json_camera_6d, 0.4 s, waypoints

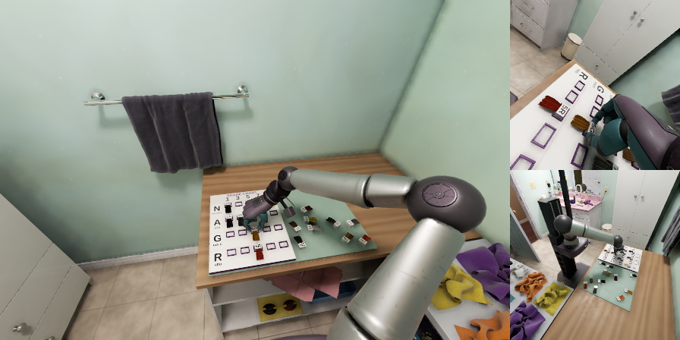R -2 209 716, -1 79 61, -99 9 -13, 7, tips 15 31 123, 15 62 125, 7 45 63, -10 43 57, -22 42 52. Base. Camera 640, 0 -80 -61
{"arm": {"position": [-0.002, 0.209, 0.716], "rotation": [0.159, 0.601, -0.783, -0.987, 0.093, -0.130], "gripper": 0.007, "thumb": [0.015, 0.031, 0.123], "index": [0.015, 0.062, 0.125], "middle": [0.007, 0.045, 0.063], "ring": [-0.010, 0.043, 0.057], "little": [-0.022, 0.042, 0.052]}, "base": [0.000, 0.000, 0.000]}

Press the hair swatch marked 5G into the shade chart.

{"arm": {"position": [-0.001, 0.221, 0.722], "rotation": [0.160, 0.598, -0.785, -0.987, 0.101, -0.125], "gripper": 0.000, "thumb": [0.020, 0.067, 0.105], "index": [0.023, 0.026, 0.105], "middle": [0.007, 0.045, 0.063], "ring": [-0.010, 0.043, 0.056], "little": [-0.021, 0.041, 0.051]}, "base": [0.000, 0.000, 0.000]}
